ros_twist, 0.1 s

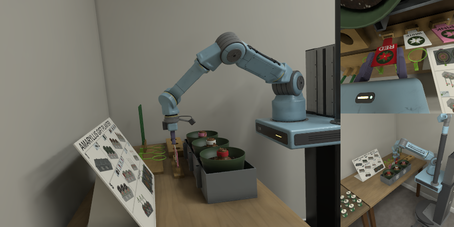R 631 48 114, 0 0 -100, -1 100 0, 49. Base. Camera 685 1057 369, -5 -99 -12, -99 6 -9

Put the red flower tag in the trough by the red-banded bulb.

twist: {linear: {x: -0.005, y: 0.000, z: 0.047}, angular: {x: 0.00, y: 0.00, z: 0.00}}
gripper: {position: 0.045}
cmd_vel: {linear: {x: 0.000, y: 0.000}, angular: {z: 0.00}}
